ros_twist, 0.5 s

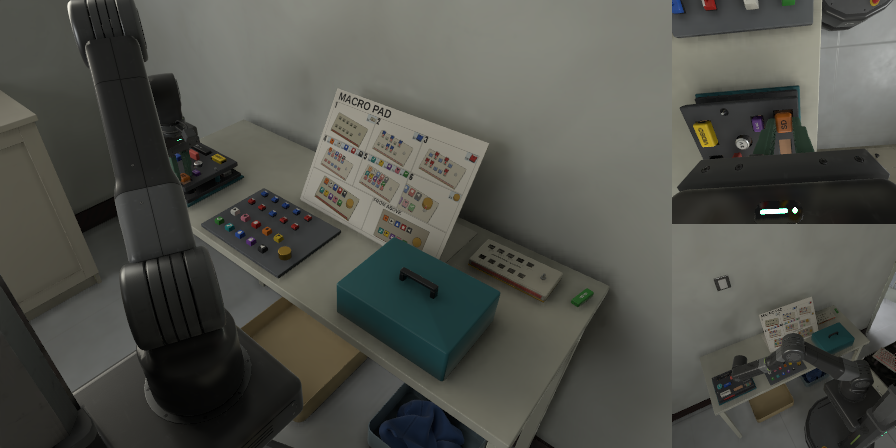R 390 555 76, 0 0 -100, -100 -3 0, 23. Base. Camera -124 -475 759, 57 54 -62, 68 -73 -1

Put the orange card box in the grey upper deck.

twist: {linear: {x: 0.000, y: 0.000, z: -0.012}, angular: {x: 0.00, y: 0.00, z: 0.00}}
gripper: {position: 0.000}
cmd_vel: {linear: {x: 0.000, y: 0.000}, angular: {z: 0.000}}
